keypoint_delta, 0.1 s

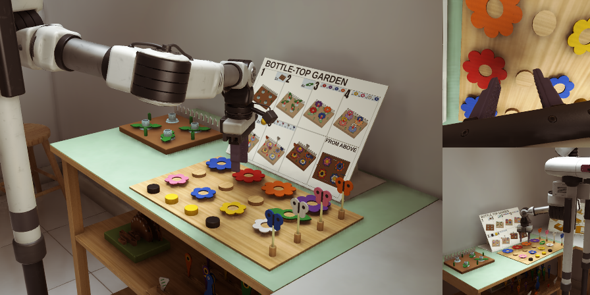R 45 524 1229, 2 100 0, -34 1 -94, 50. Base. Camera 601, 0 37 93, 100 0 0

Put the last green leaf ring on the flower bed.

R539499446502501497498499499 B500500500
